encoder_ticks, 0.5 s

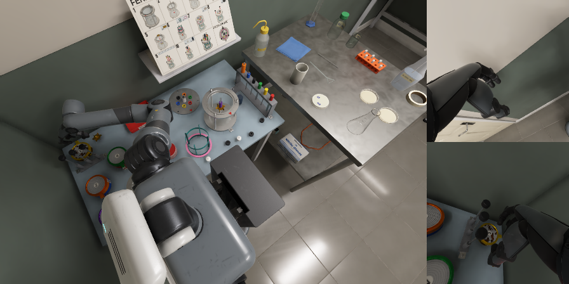R joints -33 48 36 103 59 -58 -2, 339 -665 179, 0 0 -100, 94 -34 0, 30, tips 17 15 108, 27 78 109, 6 44 75, -13 40 67. L joints 16 86 52 138 110 -114 54, 332 299 606, 0 0 -100, -100 0 0, 59, tips 17 -9 124, 27 -84 125, 6 -85 125, -16 -86 121. Torso joints 781. Base. Camera 2 43 1043, -21 -34 -92, -82 57 -2
1673,2591,2453,3219,2721,1392,2023,30,17,15,108,27,78,109,6,44,75,-13,40,67,2229,3029,2645,3623,3300,748,2662,59,17,-9,124,27,-84,125,6,-85,125,-16,-86,121,781,0,0,2048

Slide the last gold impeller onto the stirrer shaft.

1795,2539,2372,2979,2541,1514,2149,30,17,14,108,26,78,109,6,44,75,-13,40,67,2229,3030,2644,3623,3301,748,2662,60,17,-9,124,27,-85,125,6,-86,125,-16,-85,121,781,0,0,2048
